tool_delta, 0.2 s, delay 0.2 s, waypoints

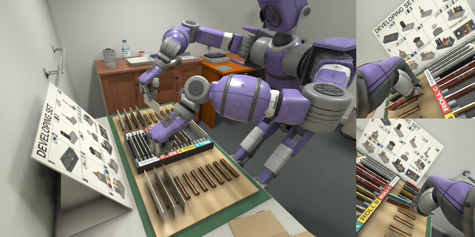R -121 353 741, -1 100 -2, -90 -1 -43, 0, tips 15 37 124, 17 49 125, 6 44 68, -10 40 60. L -49 394 439, -4 100 -2, 88 4 48, 3, tips 15 -34 124, 16 -59 125, 6 -43 73, -10 -40 66. Base. Camera 1348, 0 52 85, 100 0 0

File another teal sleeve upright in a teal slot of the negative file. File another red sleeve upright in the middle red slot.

R577459501496504505500t502512496i501495497m500500496r500501498 L423493505495500504501t500501500i499500500m500500500r500500500 B501499500
